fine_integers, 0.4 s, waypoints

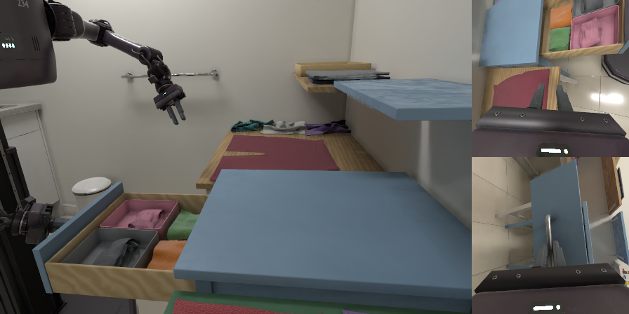R 196 -37 54, 83 44 -34, 38 0 92, 10. L 412 325 298, 45 -42 -79, -87 0 -50, 24. Base. Camera 775 -691 510, -14 93 -33, 99 14 -4
19639,-3715,5352,13132,18025,14004,978,41170,32452,29815,-19395,21710,-9981,2376,0,0,0

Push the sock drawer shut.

20306,-3685,5321,13162,18026,14050,682,41219,32392,29817,-19399,21708,-9985,2376,63,4,0
